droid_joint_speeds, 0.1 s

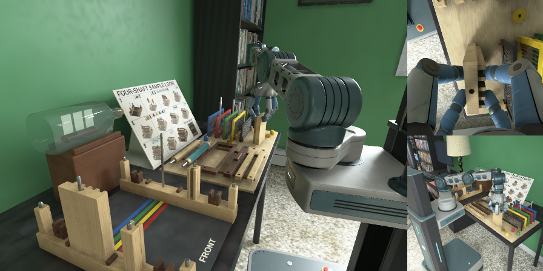R joints -59 129 69 20 59 90 -64, 261 -358 127, 0 0 -100, 44 -90 0, 39, tips 0 -29 155, 29 0 156, 0 30 156, -27 0 155. Torso joints 502. Base. Camera 268 679 388, 23 -92 -33, -97 -25 2

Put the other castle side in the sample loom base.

[-0.04, 0.00, -0.25, 0.25, 0.03, 0.00, 0.01, 0.85, 0.000, 0.000, 0.000, 0.000, 0.000, 0.000, 0.000, 0.000, 0.000, 0.000, 0.000, 0.000, 0.001, 0.000, 0.000, 0.00]
